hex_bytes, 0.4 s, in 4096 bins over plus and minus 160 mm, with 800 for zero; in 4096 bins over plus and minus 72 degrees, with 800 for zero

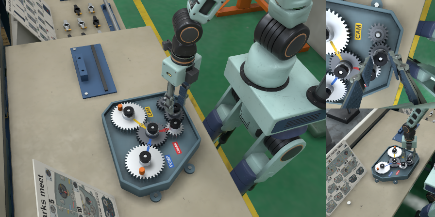R 90 727 653, 0 100 0, 71 -1 70, 40. Base. Camera 828, 5 75 65, 100 -7 0

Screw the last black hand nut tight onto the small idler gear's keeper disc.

800800800800800800DE3800800800
